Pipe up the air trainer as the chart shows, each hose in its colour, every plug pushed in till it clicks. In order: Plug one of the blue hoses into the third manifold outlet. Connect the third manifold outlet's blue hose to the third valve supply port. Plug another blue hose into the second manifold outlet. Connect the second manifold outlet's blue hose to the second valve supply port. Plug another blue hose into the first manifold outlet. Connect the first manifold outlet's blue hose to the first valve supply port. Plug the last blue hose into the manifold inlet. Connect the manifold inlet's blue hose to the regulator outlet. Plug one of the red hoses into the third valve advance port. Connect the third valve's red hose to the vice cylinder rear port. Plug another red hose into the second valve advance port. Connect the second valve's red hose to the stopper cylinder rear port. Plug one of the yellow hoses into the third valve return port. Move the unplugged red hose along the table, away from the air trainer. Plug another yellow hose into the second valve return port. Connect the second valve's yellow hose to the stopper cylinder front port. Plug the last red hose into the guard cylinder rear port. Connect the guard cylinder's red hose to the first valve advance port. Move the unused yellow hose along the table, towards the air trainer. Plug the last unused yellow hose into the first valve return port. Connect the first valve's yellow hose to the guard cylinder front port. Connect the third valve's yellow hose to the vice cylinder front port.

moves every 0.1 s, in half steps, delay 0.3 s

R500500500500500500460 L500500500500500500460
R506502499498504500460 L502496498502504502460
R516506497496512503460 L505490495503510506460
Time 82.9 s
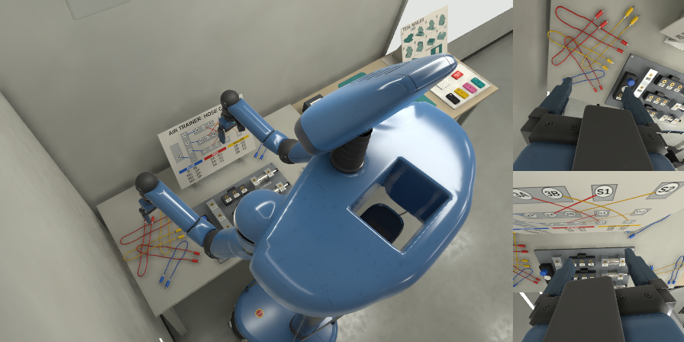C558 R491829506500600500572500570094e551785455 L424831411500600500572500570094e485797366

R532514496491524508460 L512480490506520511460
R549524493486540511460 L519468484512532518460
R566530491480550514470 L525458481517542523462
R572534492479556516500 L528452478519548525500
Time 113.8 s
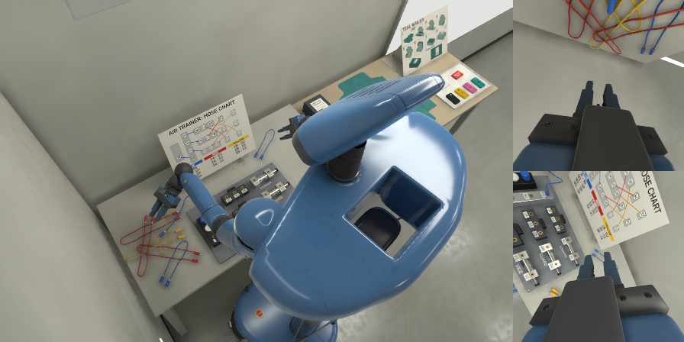C558 R544809493436574522471451582022e595817421 L415849413446559440574500433022e491803382

R500536500e500540502 L500536500e500540500
R500538500e500540502 L500536500e500540500
R500538500e500540500 L500538500e500540500
R500540500e500540498 L502540500e500540500
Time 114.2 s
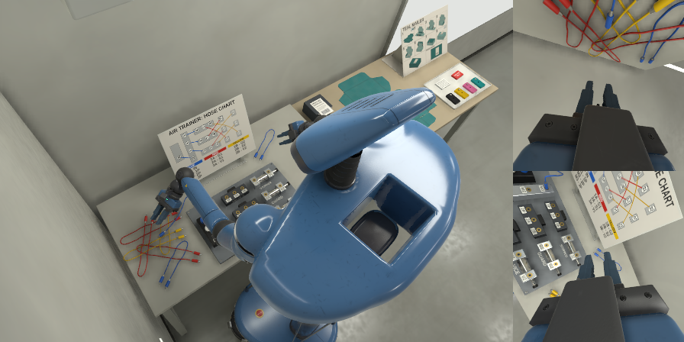C558 R545818492437574522471451582022e595826420 L415858413446559440574500433022e491812382

R500538500e500540500 L502538500e500540500
R500536500e500540502 L500538500e500540500
R500538500e500540500 L500538498e498538500
R500538500e500540498 L500538498e500538500
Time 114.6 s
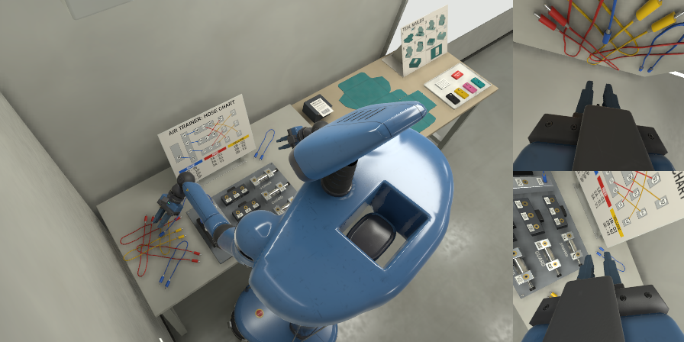C558 R545827492436574522471451582022e595835421 L415866413446559440574500433022e491821382

R500532500e499538504 L500532500e500538500
R500520500e498534511 L500520500e500536500
Re499518506 L500508500e500520500
Le500504502
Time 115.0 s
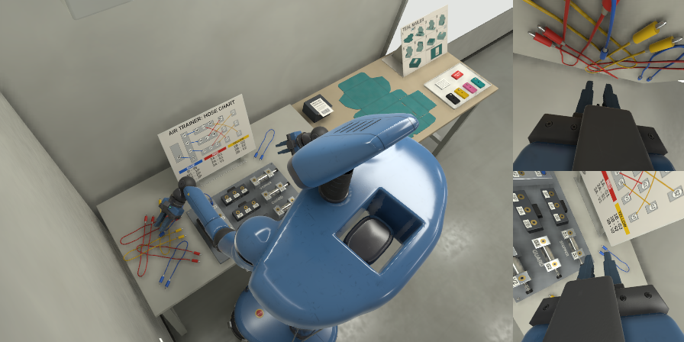C558 R544835492437574522471451582022e595843421 L415875412446559440574500433022e491829382

hold
hold
L500506500500500500511
L500514500
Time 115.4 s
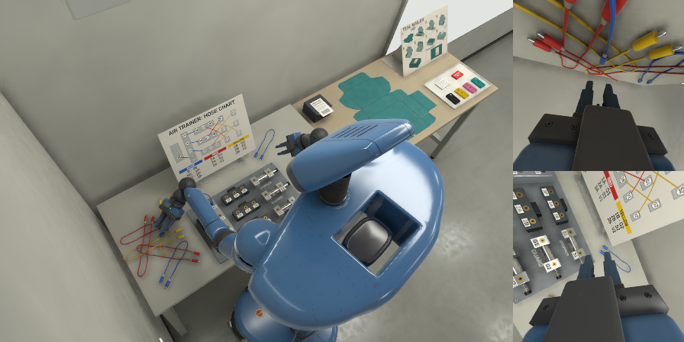C558 R544837493437574522471451582022e595848422 L415877413446559440574500433022e491834382

L502526500
L502534500
L500528498
L500518500
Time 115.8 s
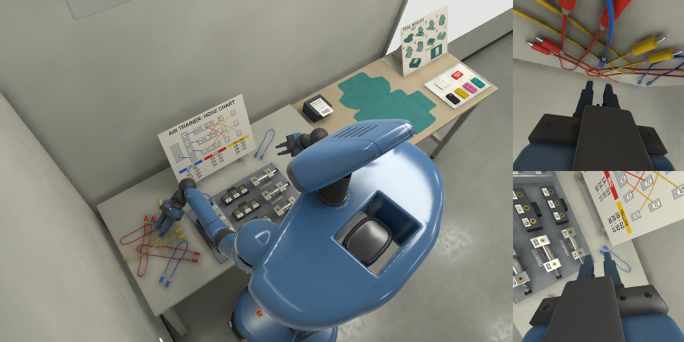C558 R544837492437574522471451582022e595848422 L415879412446559440574500433022e491834382

hold
L502502500
hold
hold
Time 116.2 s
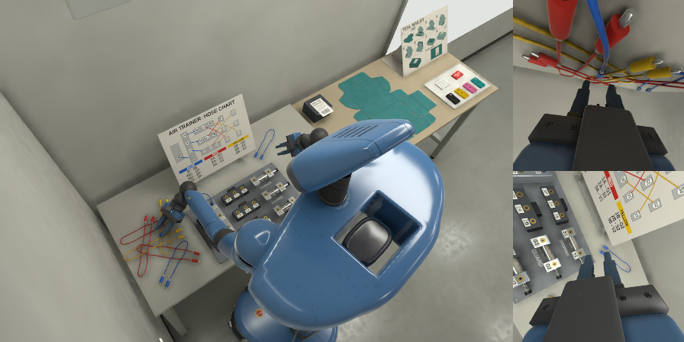C558 R544837492437574522471451582022e595848422 L415884412446559440574500433033e491833383

hold
L500502498496500503491
L500504498491500508500
L500506500488500510500
L502508502488500510500
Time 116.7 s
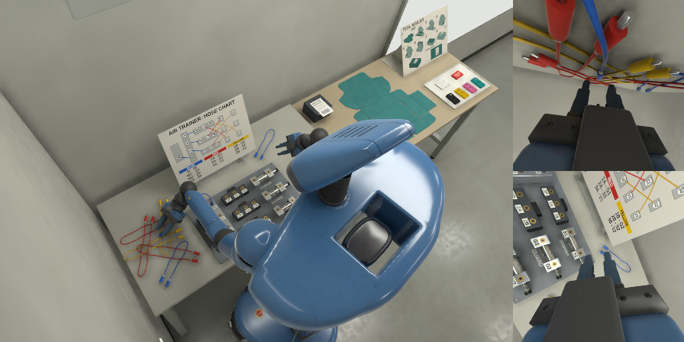C558 R544837492437574522471451582022e595848422 L415884412446559440574500433033e491833383

L502508502491500508500
L500508500
L500510498
L500510498
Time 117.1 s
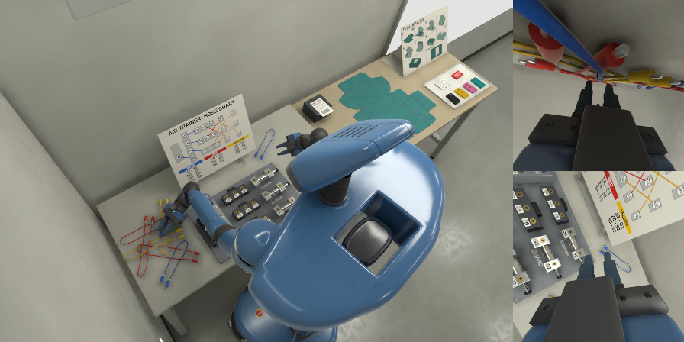C558 R544837493437574522471451582022e595848422 L415886412442549435574500433024e490831386

L500510500
L500510500
L502508500
hold
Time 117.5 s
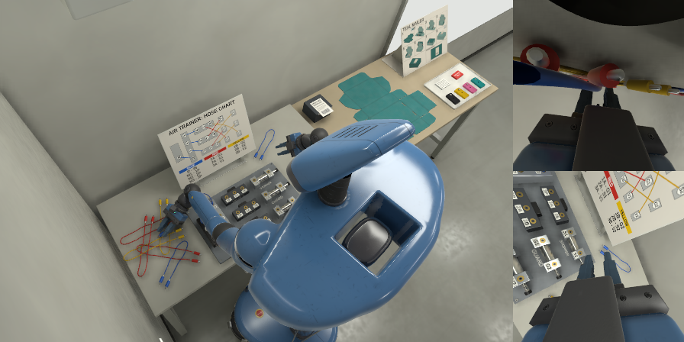C558 R544837492437574522471451582022e595848422 L415888412442549435574500433024e489830388

L500502500
L500502500500500500476
hold
R500500500
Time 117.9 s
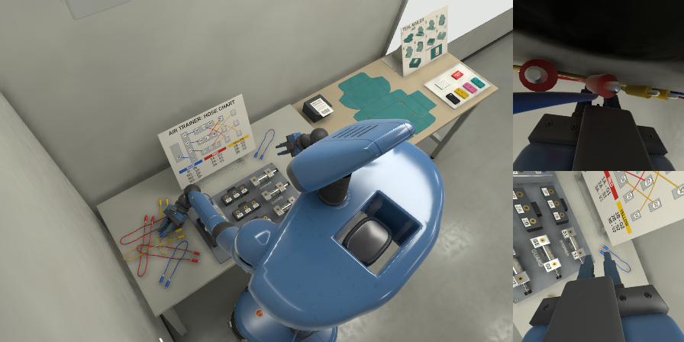C558 R544837493437574522471451582022e595848422 L415889412442549435574500433024e489829388

hold
hold
hold
hold
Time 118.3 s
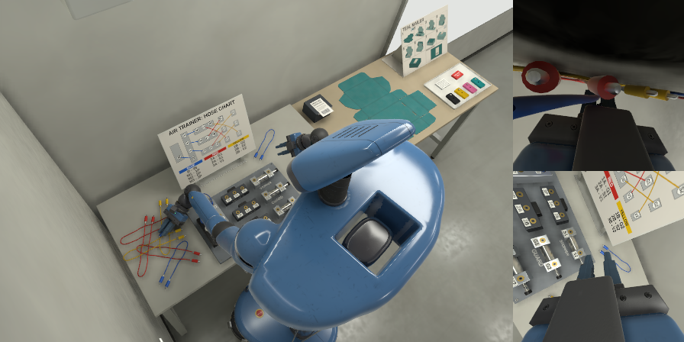C558 R545837492437574522471451582022e595848422 L415889412442548435574500433012e489829389

hold
hold
L500490500
L500476500
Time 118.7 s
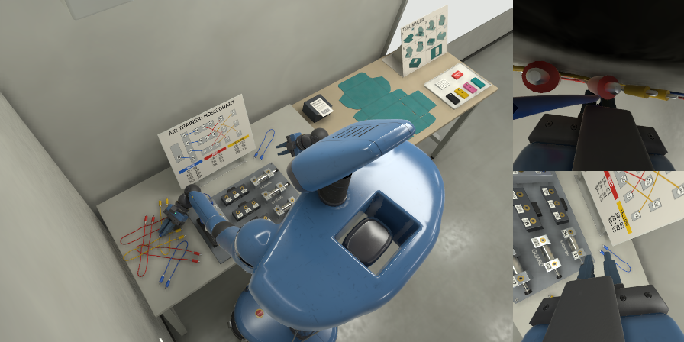C558 R545837492437574522471451582022e595848422 L415889412442548435574500433012e489829389

L500458498
L500448498
L500454500
L500468500
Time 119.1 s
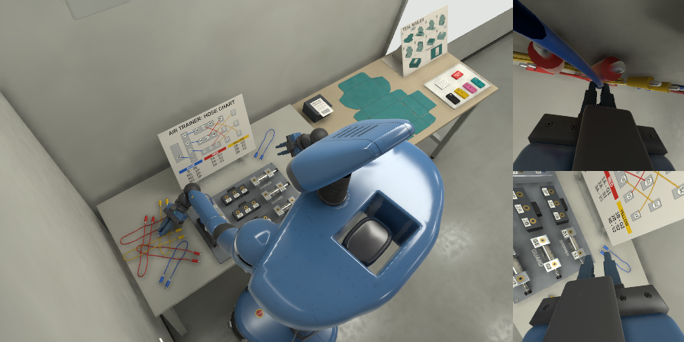C558 R544837493437574522471451582022e595848422 L415886412442549435574500433012e490830387

L500484498
hold
L500500500
hold
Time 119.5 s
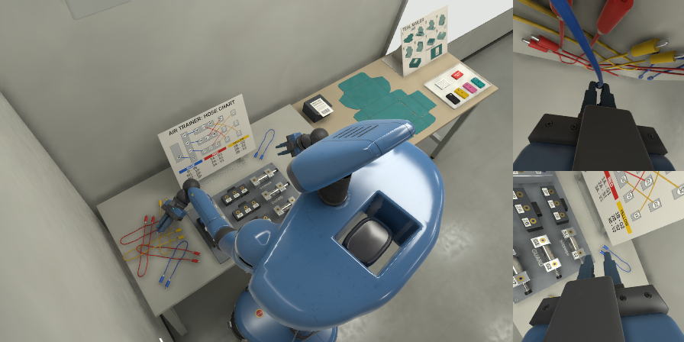C558 R545837492436574522471451582022e595848422 L415877412442549435574500433012e491833384

hold
L500488500
L500472500502500502500
L503450504518500511500
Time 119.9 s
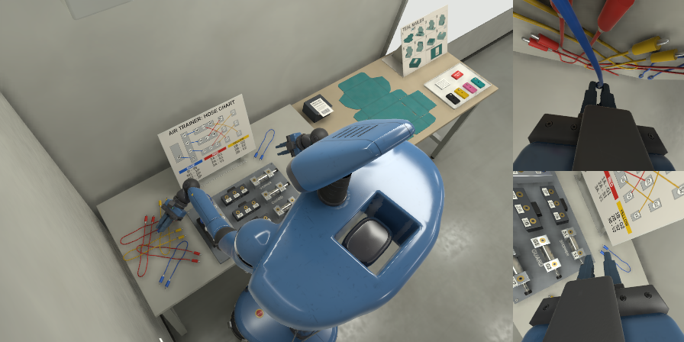C558 R544837492437574522471451582022e595848422 L415877412442548435574500433012e492833384

L506434509537500521500
L520428519556502526500
L538434529568502526500
L555450540573502521500
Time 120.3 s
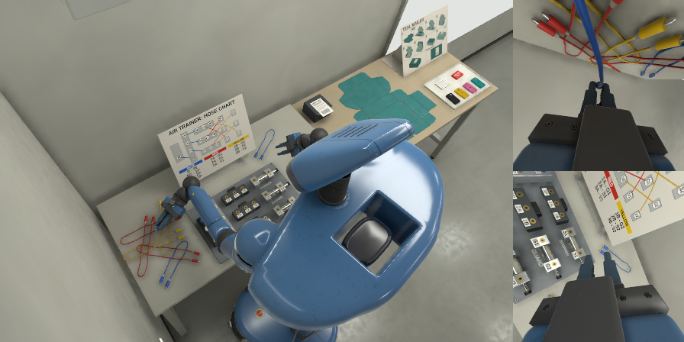C558 R544837493437574522471451582022e595848422 L415869413439552440574511434012e493835382

L566468548576502514500
L573482549574502506500
L575488551571502499500
L575492551565500490500
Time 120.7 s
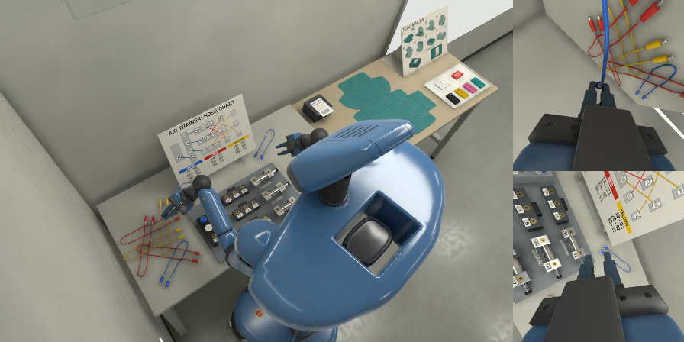C558 R545837492436574522471451582022e595848422 L425856420428564472568554450012e502842371

L577498548560498484500
L578504548557498479500
L578508548554498475500
L580514548549496470500
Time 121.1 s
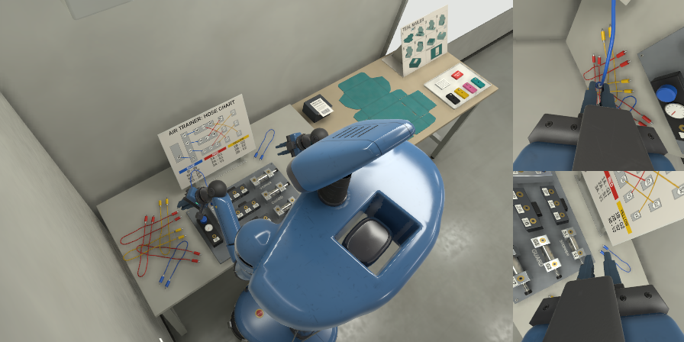C558 R545837492437574522471451582022e595848422 L441854431431572508570570483012e510845361

L582518547544494465500
L582524545540492462500
L582530543537492458500
L582536543530490454500
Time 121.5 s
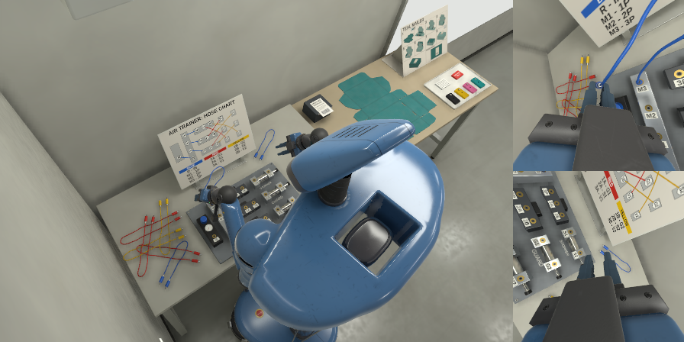C558 R545837492437574522471451582022e595848422 L459856441445576535582555511012e514847354

L579540542524488453500
L568546534514490459500
L554552524506492466500
L533548514500494478500
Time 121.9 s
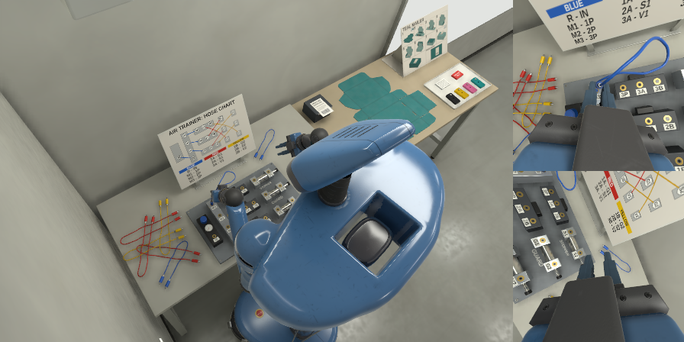C558 R545837492437574522471451582022e595848422 L477862451466579551593522528012e516847350

L515538505496496489500
L506526501497498494500
L502514500
hold
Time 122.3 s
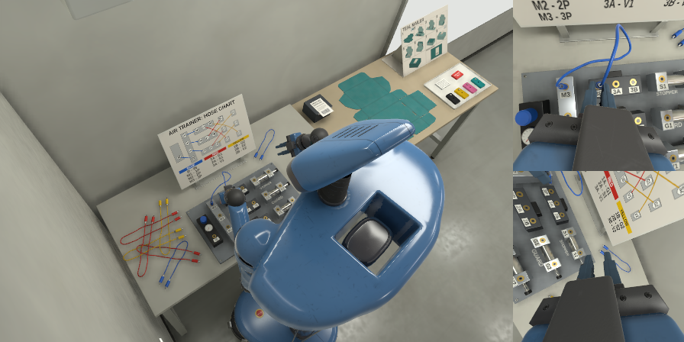C558 R545837492437574522471451582022e595848422 L487872455480583552594501534012e517847350

hold
L500500500
hold
hold
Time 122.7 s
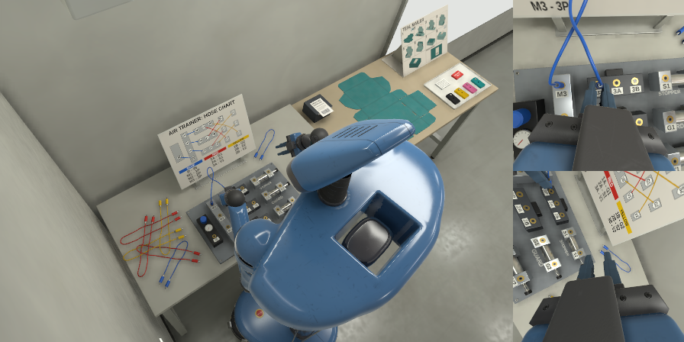C558 R545837492437574522471451582022e595848422 L487875455481584551594500535012e517847350

hold
L498506502
L498512502502500502500
L500512502
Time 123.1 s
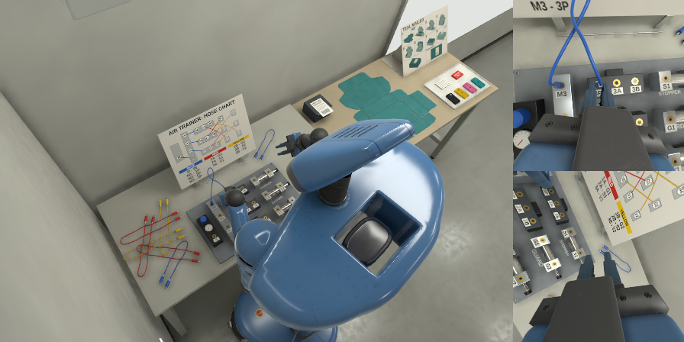C558 R545837492437574522471451582022e595848422 L487875455481584551594500535012e517847350

L500512500
L500512498
L500512498
L500512498
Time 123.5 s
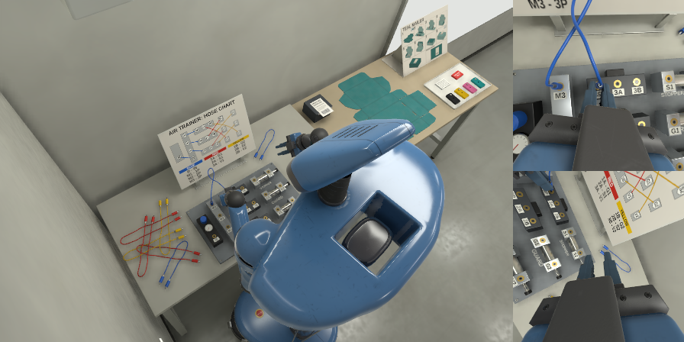C558 R545837492437574522471451582022e595848422 L487878456481583552594500535012e517847350

hold
hold
L500516498
L501524496
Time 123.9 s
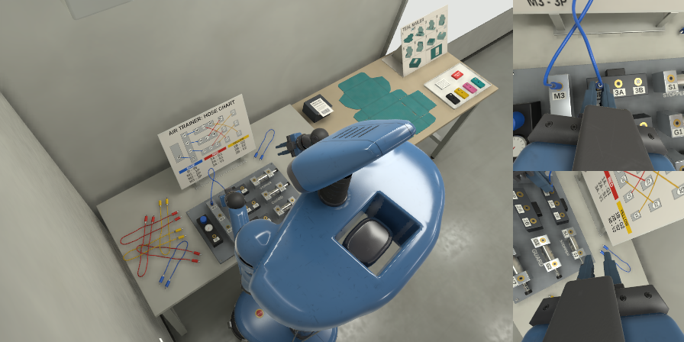C558 R545837492436574522471451582022e595848422 L487879456480582553594500535012e517847349

L501528496
L501528496
L500514498
L500504500
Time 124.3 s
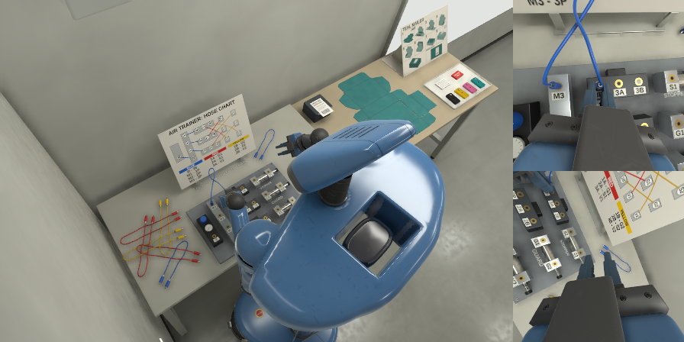C558 R545837492436574522471450582022e595848422 L487880455480582554594500535012e517848348

L500502500
hold
hold
L500502500500500500510
